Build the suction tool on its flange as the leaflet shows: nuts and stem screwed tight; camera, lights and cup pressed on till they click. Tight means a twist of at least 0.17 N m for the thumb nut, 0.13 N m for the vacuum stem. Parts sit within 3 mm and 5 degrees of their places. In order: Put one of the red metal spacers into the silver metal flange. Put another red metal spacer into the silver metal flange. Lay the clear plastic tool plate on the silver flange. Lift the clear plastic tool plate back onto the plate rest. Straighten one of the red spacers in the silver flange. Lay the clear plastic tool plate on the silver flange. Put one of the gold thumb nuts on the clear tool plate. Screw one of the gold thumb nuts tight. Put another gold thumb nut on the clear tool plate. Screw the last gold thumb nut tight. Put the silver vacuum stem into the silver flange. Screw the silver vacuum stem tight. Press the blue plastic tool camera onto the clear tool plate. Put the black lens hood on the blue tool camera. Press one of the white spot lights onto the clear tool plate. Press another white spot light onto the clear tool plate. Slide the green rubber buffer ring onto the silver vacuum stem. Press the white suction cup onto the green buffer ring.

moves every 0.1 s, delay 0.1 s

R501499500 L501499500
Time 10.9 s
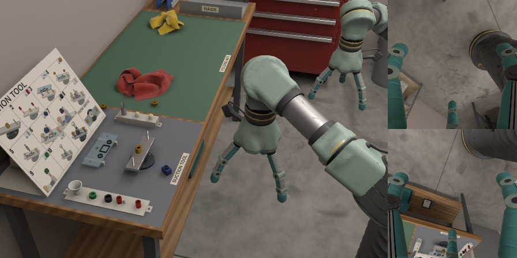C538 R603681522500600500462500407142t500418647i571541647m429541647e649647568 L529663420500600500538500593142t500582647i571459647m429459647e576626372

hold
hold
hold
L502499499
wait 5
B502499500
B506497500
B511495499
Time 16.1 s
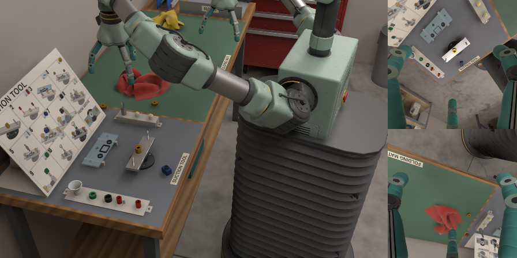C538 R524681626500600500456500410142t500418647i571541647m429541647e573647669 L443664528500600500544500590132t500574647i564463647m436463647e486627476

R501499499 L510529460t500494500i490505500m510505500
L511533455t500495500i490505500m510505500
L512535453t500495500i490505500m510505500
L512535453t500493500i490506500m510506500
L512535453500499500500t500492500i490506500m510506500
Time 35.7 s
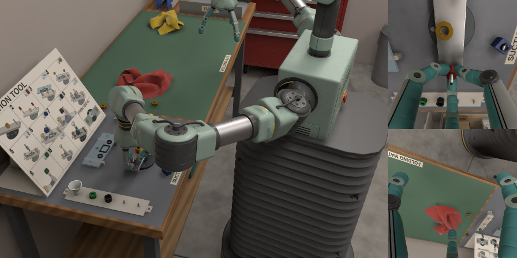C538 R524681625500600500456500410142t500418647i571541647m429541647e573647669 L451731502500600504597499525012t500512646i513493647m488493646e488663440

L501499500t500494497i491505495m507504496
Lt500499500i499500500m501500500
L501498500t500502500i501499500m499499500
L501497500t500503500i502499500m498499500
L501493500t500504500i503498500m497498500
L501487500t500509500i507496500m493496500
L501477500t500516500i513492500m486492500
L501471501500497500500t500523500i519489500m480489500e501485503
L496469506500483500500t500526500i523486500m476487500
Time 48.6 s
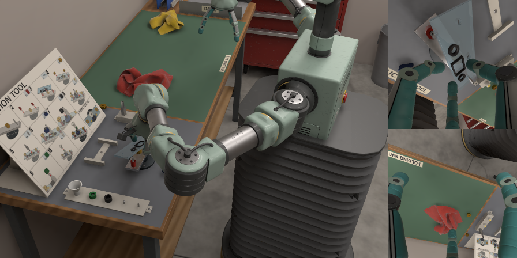C538 R524681625500600500456500410142t500418647i571541647m429541647e573647669 L458724515483593531408473530037t500532646i519489646m478487647e494672431

Lt500496500i496502500m505502500
Li496502500m504502500
Lt500496500i496502500m504502500
Lt500496500i496502500m504503500
Li496503500m504503500
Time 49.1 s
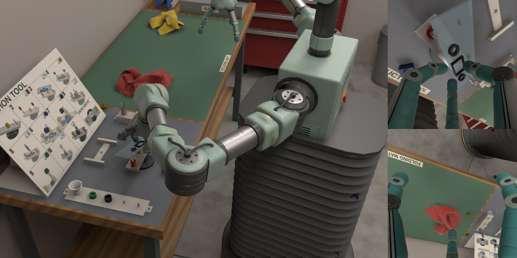C538 R524681625500600500456500410142t500418647i571541647m429541647e573647669 L459724515483593531408473530027t500527646i514491646m483490647e494672431

Lt500496500i496503500m504503500
Lt500496501i496503500m505503500
Li496502500m505502500
Lt500496500i496502500m505502500
Lt500494500i495502500m505503500
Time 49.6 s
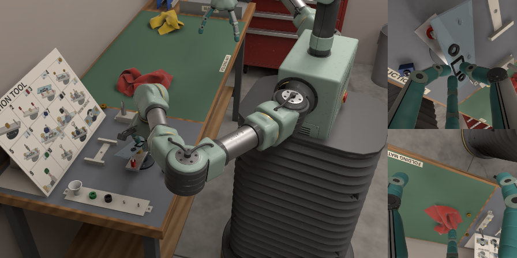C538 R524681625500600500456500410142t500418647i571541647m429541647e573647669 L459724515483593531408473530013t500521647i509495647m489494647e494672431

Lt500494500i495503500m505503500
Lt500495500i499500499m505503500
Lt500495500
Lt500494500i501499499m504502499
hold
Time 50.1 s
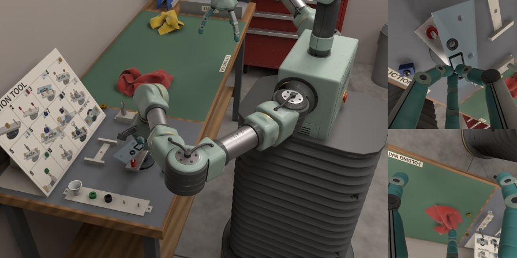C538 R524681625500600500456500410142t500418647i571541647m429541647e573647669 L459724515483593531408473530004t500514647i507496647m494497648e494672431

Lt500499500i502498500m496497499
L501498501t500509500i509494500m488493499
L501498501499501500500t500517499i516490499m481489499
L500497502497502500500t500523500i522487500m476486500
L500496502496503499500t500527500i525486500m475485500
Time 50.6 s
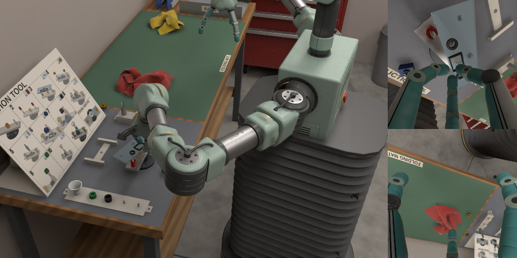C538 R524681625500600500456500410142t500418647i571541647m429541647e573647669 L459724516483593531408474530018t500518647i515491647m486492647e494672431

L499496503494504499500t500528500i525485500m475485500
L498495504493504498500t500523500i520489500m480488500
L498495505491505497500
L498494506491506497500
L498494506490507497500
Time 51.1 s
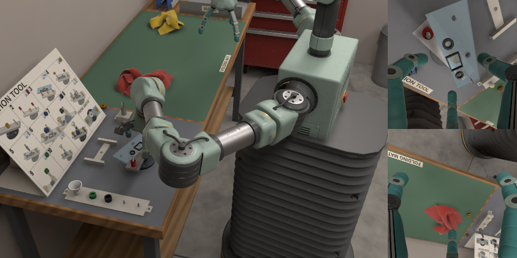C538 R524681625500600500456500410142t500418647i571541647m429541647e573647669 L457722517488597523410479538094t500555647i547473647m453472647e488669438

L498494506490507497500
L497496506490507497500
L498497506491507496500
L497498505491507496500
L498498505492507496500
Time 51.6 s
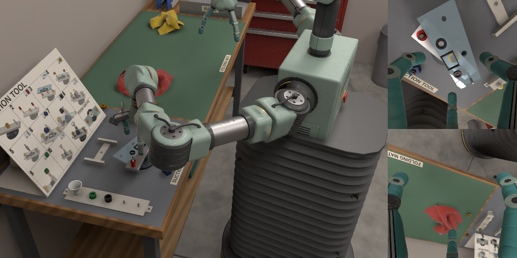C538 R524681625500600500456500410142t500418647i571541647m429541647e573647669 L456721519494599511413489548096t500556647i548473647m452472647e484665446

L498498505492506497500
L499499504494505497500
L499498503495503498500
L500499501497502499500
hold
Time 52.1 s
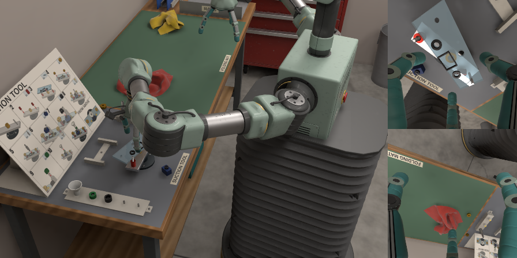C538 R524681626500600500456500410142t500418647i571541647m429541647e573647669 L455721520499600501417499556096t500556647i548473647m452472647e480662453

hold
L502504500
L502509500
L502515500
L501517499
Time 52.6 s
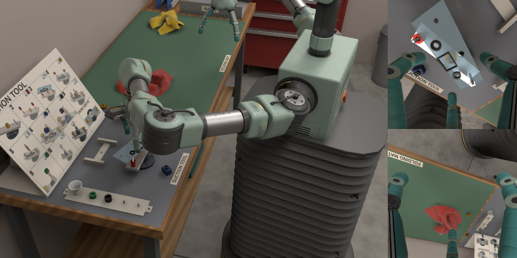C538 R524681625500600500456500410142t500418647i571541647m429541647e573647669 L455723520500600500418500557096t500556647i548473647m452472647e480663454

L501515499
L501511499
L501505500
hold
hold
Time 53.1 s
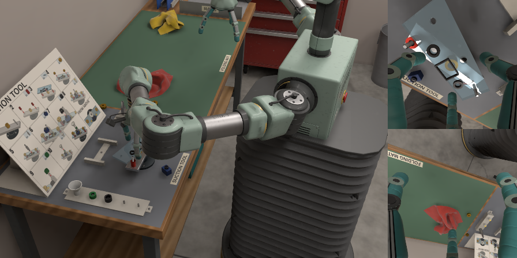C538 R524681625500600500456500410142t500418647i571541647m429541647e573647669 L455729520500600500417500556096t500556647i548473647m452472647e479666454

hold
Lt500496500i497501500m503502500
Lt500488500i490505500m510506500
hold
Lt500495500i496503500m504503500
Lt500499499i496503499m503502499
Lt500495499i493505499m507505499
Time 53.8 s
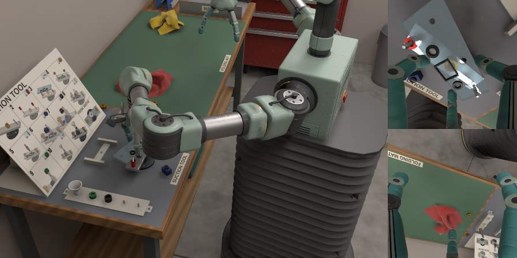C538 R524681625500600500456500410142t500418647i571541647m429541647e573647669 L455729520500600500417500556079t500548647i541476647m459476647e479666454

Lt500492498i490507498m510507498
Lt500492499i492505499
Lt500487498i491507498m509507498
Li493507499
Li494508499m507508499
Lt500489499m506509499
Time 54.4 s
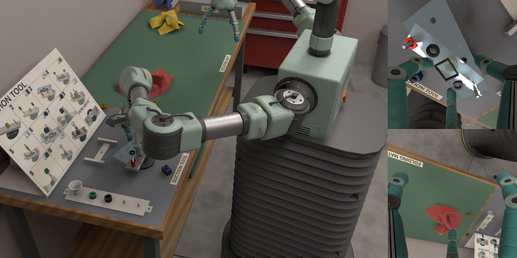C538 R524681625500600500456500410142t500418647i571541647m429541647e573647669 L455729520500600500417500556071t500547647i535478646m465478646e479666454

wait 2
L501497501i495509498m505509498
L501496501
L501493501
L501492500i496508498m504509498
L501491500
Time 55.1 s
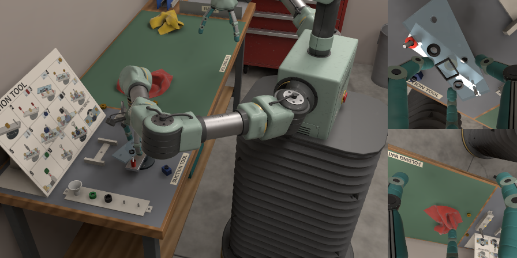C538 R524681625500600500456500410142t500418647i571541647m429541647e573647669 L455728520500600500417500556071t500548647i535479646m465479646e479665454

L501492500
Li497508499m503509499
hold
hold
hold
L501496500
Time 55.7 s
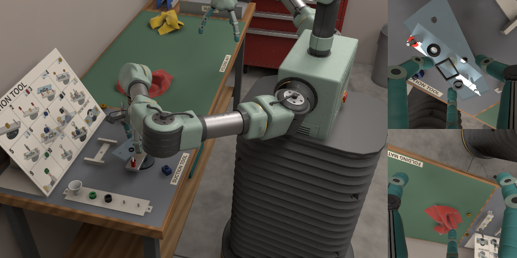C538 R524681625500600500456500410142t500418647i571541647m429541647e573647669 L455726520500600500418500557071t500548647i535479646m464479646e480664454

L501494500
L501491500
L501489500
L501489500
L501488500
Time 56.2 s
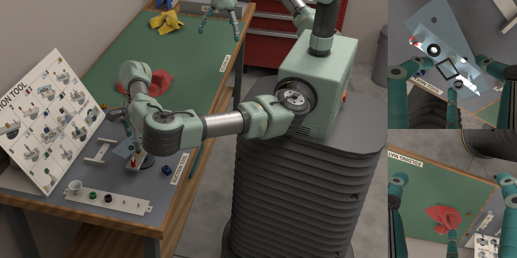C538 R524681625500600500456500410142t500418647i571541647m429541647e573647669 L455723520500600500417500556071t500548647i535479646m464479646e480663454

L499482501500499500500
L494477502500496500500
L478484507500491500500
L462499512499486500500
L451519516499484501500
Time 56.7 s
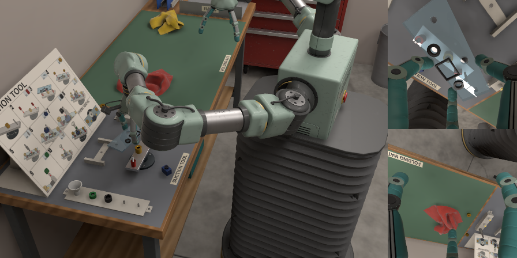C538 R524681625500600500456500410142t500418647i571541647m429541647e573647669 L449717522500600500413500549071t500548647i535479646m464479646e479660458

L449534516499483501500
L453542515500484501500
L459543512500485501500
L470536509500489502500
L482527505500493502500
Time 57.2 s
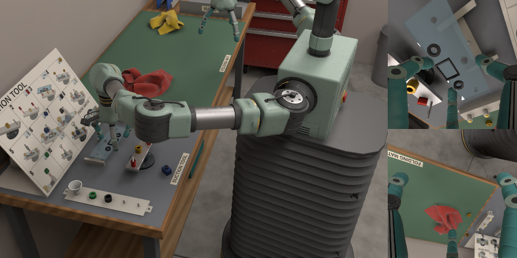C538 R524681625500600500456500410142t500418647i571541647m429541647e573647669 L430733528500600499404500529071t500548647i535479646m464479646e473669472

L492515502500496502500i491506498m510505498
hold
hold
L501499500i494507498m505507498
Lt500490498i498506499m500507499
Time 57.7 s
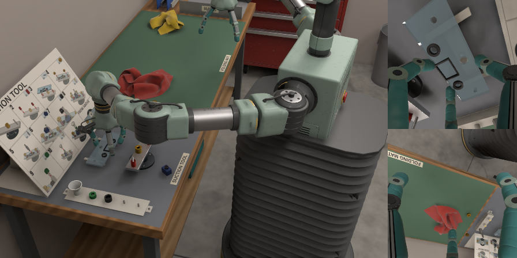C538 R524681625500600500456500410142t500418647i571541647m429541647e573647669 L427738529499600499403499526066t500548647i531479646m469478645e472671474

Lt500491499i501505500m498506500
L501499500t500493499i503504500m496505500
L502501500t500492499i502505500m498505500
L502502500499500500500t500491499i500506500m500506500
L502503500t500488498i498508499m502507499
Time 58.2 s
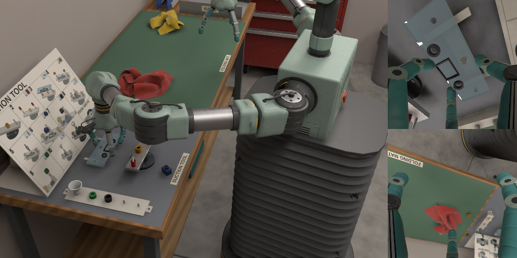C538 R524681625500600500456500410142t500418647i571541647m429541647e573647669 L428738529499600499403499526068t500548647i532478646m467479646e472672474

L501502500t500487498i497508499m503508499
Lt500488499i498508499m502508499
Lt500489498i500507499m500507499
Lt500490499i501507500m499506500
Lt500491499i502506500m498506500
hold
Lt500490499
Li501507499
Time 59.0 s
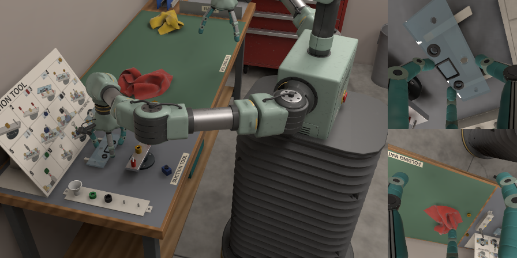C538 R524681625500600500456500410142t500418647i571541647m429541647e573647669 L428739529499600498403499526068t500548647i532479646m467479646e472672474

L501499499m500507499
L501500499
Li501507499
Lt500488498i500508499m500508499
Lt500487498i499509499m501508499
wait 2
Lt500493500i500504500m500504500
Lt500501500i501500500m500500501
Lt500502500i502499500m499499500
Lt500503500i503499500m497499500
Lt500503500i504498500m496498500
Lt500507500i512495500m488495500
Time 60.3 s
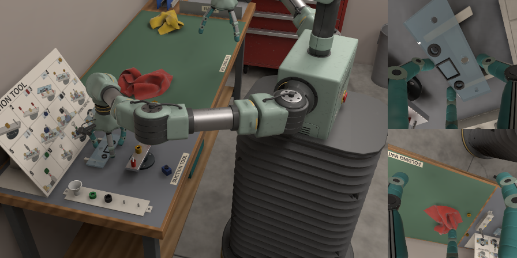C538 R524681626500600500456500410142t500418647i571541647m429541647e573647669 L428740529499600498403499526071t500551647i533478646m467479646e472672474

Lt500505500i511495501
Lt500501500
Lt500497500i504499501
Lm498499501
L501498500i501500500
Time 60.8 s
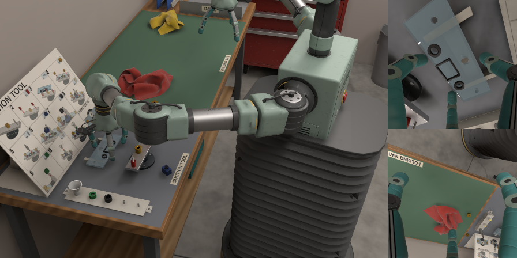C538 R524681625500600500456500410142t500418647i571541647m429541647e573647669 L427740529499600498403499526090t500555647i544473647m456474646e472672474

Lt500499500i501500500
hold
L501497500
L501496500
L501493500
L502487500
L502479500
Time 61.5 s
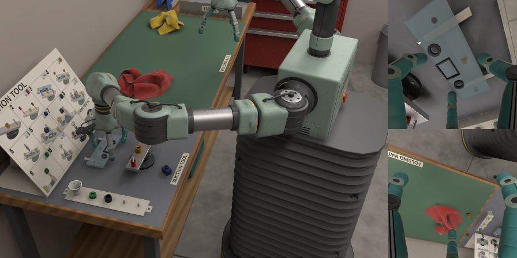C538 R524681625500600500456500410142t500418647i571541647m429541647e573647669 L427739529499600498403499526090t500553647i546474647m454473647e472671474

L501473499
L501470499501500499500
L501474499502500499500
L501483500
hold
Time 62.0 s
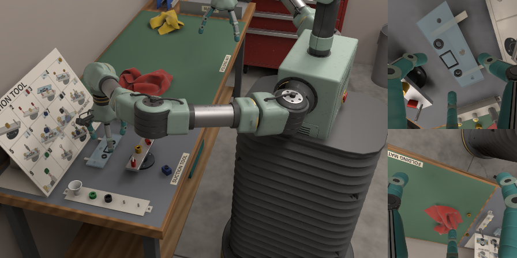C538 R524681626500600500456500410142t500418647i571541647m429541647e573647669 L428728529499600499403500526090t500553647i546474647m454473647e473666474

hold
hold
Lt500491500i494504500m506504500
Lt500494501i495503500m505503500
Lm505503500
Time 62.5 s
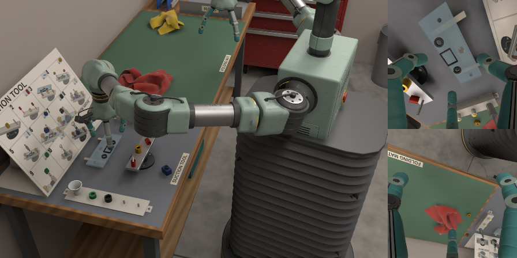C538 R524681626500600500456500410142t500418647i571541647m429541647e573647669 L427728529500600500403500526081t500548647i542476647m458475647e473666474

Lt500490499i496502501m504503501
Lt500489498m504503500
Lt500489498i496502500m504503500
Lt500489497i496503500m505503500
Lt500489497i496503500
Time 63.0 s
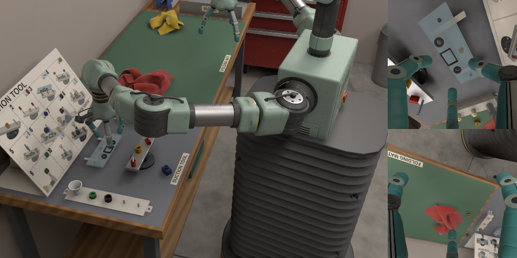C538 R524681625500600500456500410142t500418647i571541647m429541647e573647669 L427728529500600500403500526065t500535645i538478647m463479647e473666474

Lt500489496i496502500m504502500
Lt500490496i496502500m504502500
Lt500490496i496502500m504502500
Lt500491496i496502500m504502500
Lt500492497i496502500m504502500
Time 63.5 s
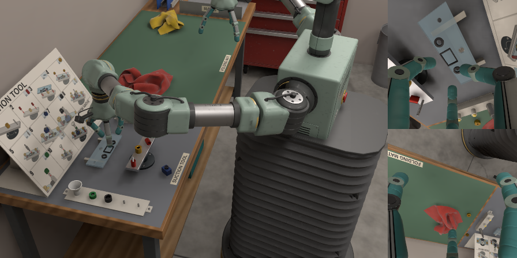C538 R524681625500600500456500410142t500418647i571541647m429541647e573647669 L427728529500600500403500526045t500519639i532482647m469482647e473666474

Lt500493497i496502500m504502500
Lt500498502i496502500m504502500
Lt500496500i496502500m504502500
Lt500496500i496502500m504503500
Lt500492496i496502500m504503500
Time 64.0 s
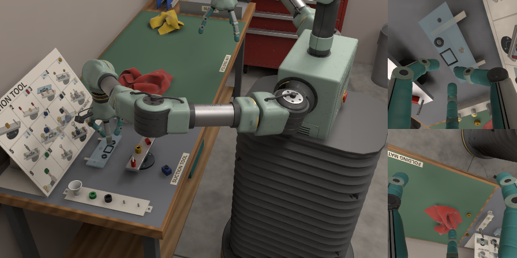C538 R524681625500600500456500410142t500418647i571541647m429541647e573647669 L427728529500600500403500526032t500511638i527484647m474485647e473666474

Lt500492496i496503500m504503500
Lt500493495i496503499m503502499
Lt500494496
Lt500494497
Lt500495498
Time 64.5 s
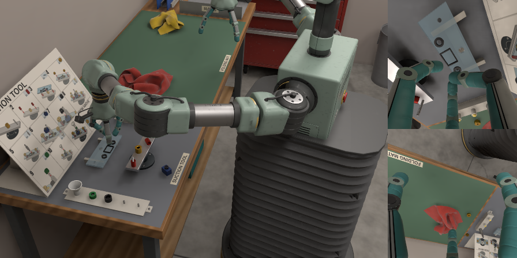C538 R524681625500600500456500410142t500418647i571541647m429541647e573647669 L427728529500600500403500526019t500502632i522488647m478488647e473666474

Lt500495498
Lt500495497
Lt500495497
Lt500494494
Lt500494494
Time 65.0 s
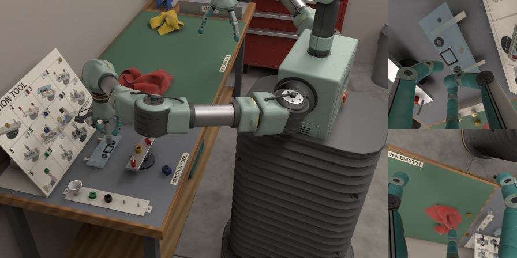C538 R524681625500600500456500410142t500418647i571541647m429541647e573647669 L427728529500600500403500526022t500494629i522488646m479488646e473666474

Lt500494495
Lt500494495
Lt500494494
Lt500494494
Lt500494494
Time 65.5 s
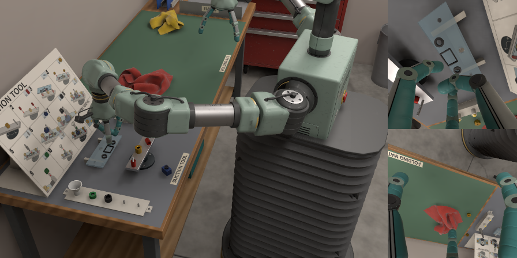C538 R524681625500600500456500410142t500418647i571541647m429541647e573647669 L427728529500600500403500526028t500483619i522488646m479488646e473666474

Lt500495494
Lt500495494
Lt500495494
Lt500495494
Lt500497495
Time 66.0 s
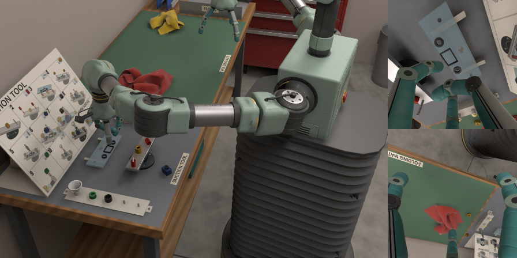C538 R524681625500600500456500410142t500418647i571541647m429541647e573647669 L427728529500600500403500526034t500475610i522488646m479488646e473666474

Lt500498496
hold
Lt500499497
hold
Lt500499497
Lt500499497
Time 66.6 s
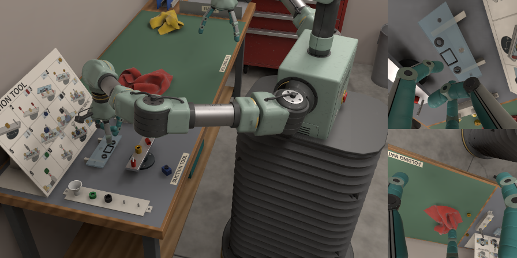C538 R524681625500600500456500410142t500418647i571541647m429541647e573647669 L427728529500600500403500526035t500473604i522488646m479488646e473666474

Lt500499498e498511503
Le498518502
Le498521502
Le497522505
Le498522504
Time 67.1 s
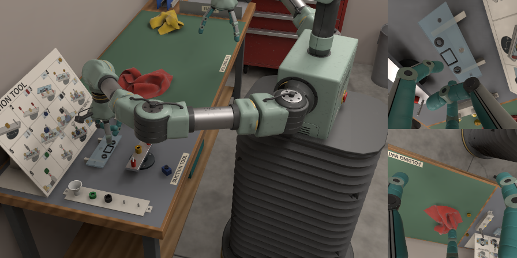C538 R524681625500600500456500410142t500418647i571541647m429541647e573647669 L427728529500600500403500526036t500472602i522488646m479488646e472672474

Le498522505
Re499500500 L503498500501498500500e499520504
L506497499503493501500e500518498
L510494498507485502500
L518490496513471503500
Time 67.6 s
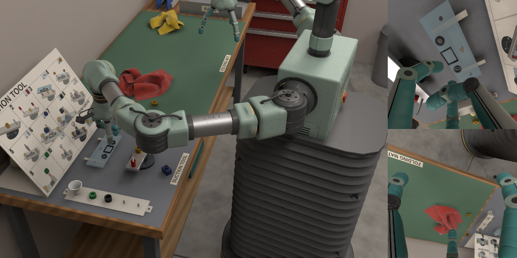C538 R524681626500600500456500410142t500418647i571541647m429541647e573647669 L428727529499600502402499521036t500472602i522488646m479488646e472678473

L525486495520458503500
L531482494526448501500
L534481494530444498500
L536481494533443493500
L536482494535444489500e532544460
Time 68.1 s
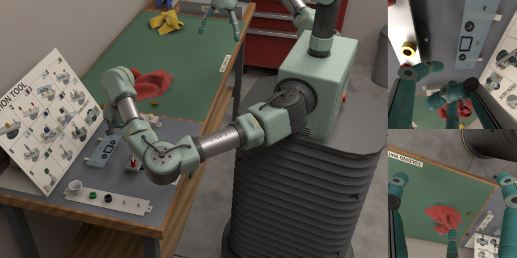C538 R524681625500600500456500410142t500418647i571541647m429541647e573647669 L439721528487595529409500458036t500472602i522488646m478488646e479690456

L536483494538446484500
L536486494539449481500
L534493494539454479500e544541465
L532500495537460477500e547542468
L528512496536464475500
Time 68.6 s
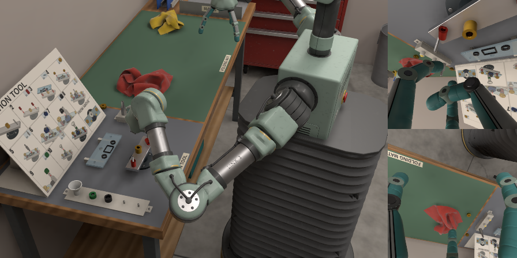C538 R524681625500600500456500410142t500418647i571541647m429541647e573647669 L453716526472574561465551422036t500472602i522488646m478488646e494709439

L525526497534466471500
L518533497528471473500
L511531497519478478500
L505521498510487486500
L503511500
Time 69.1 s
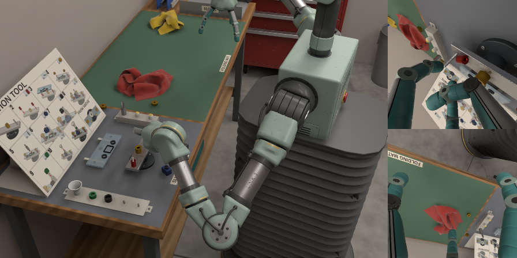C538 R524681625500600500456500410142t500418647i571541647m429541647e573647669 L461726525466556575519582447036t500472602i522488646m478488646e515731436

hold
hold
hold
hold
L501503500
L500507500
